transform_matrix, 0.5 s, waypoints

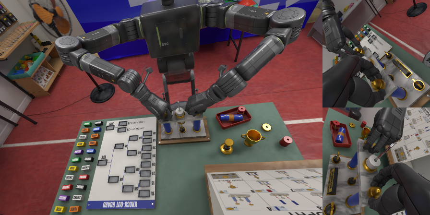R 450 -73 1064, 0 0 -100, 51 86 0, 21, tips 14 29 123, 24 64 125, 6 64 125, -10 41 57, -21 41 52. L 450 78 1064, 0 0 -100, 18 98 0, 20, tips 17 -29 124, 24 -64 125, 5 -63 124, -10 -42 57, -22 -41 52. Base. Camera 831 22 1641, -59 -15 -80, 0 98 -18
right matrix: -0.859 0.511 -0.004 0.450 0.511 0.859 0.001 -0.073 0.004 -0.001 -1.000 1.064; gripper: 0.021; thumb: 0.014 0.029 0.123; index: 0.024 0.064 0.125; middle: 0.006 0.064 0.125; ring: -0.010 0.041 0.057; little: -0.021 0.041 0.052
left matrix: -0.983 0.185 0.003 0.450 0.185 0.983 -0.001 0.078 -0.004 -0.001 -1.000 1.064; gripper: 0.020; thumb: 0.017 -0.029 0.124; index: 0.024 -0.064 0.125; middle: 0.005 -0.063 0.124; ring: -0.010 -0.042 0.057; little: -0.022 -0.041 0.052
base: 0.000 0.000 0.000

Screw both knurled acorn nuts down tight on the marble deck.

right matrix: -0.463 0.886 -0.003 0.449 0.886 0.463 0.005 -0.073 0.006 -0.001 -1.000 1.064; gripper: 0.006; thumb: 0.020 0.054 0.115; index: 0.022 0.052 0.121; middle: 0.005 0.052 0.120; ring: -0.010 0.043 0.055; little: -0.021 0.041 0.051
left matrix: -0.737 0.675 0.002 0.450 0.675 0.737 0.002 0.077 0.000 0.003 -1.000 1.063; gripper: 0.004; thumb: 0.017 -0.054 0.115; index: 0.022 -0.051 0.121; middle: 0.005 -0.052 0.120; ring: -0.011 -0.043 0.056; little: -0.021 -0.041 0.052
